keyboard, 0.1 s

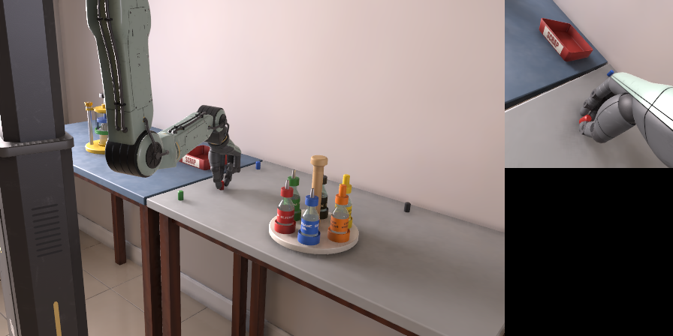R -80 534 1427, 0 100 0, 35 0 94, 10, tips 20 40 148, 31 68 150, 8 70 150, -13 49 80. Base. Camera 561, 1 32 95, 100 -4 0

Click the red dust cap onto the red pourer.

> x3 thumb 0 -4 0 index 0 2 1 middle 1 4 0
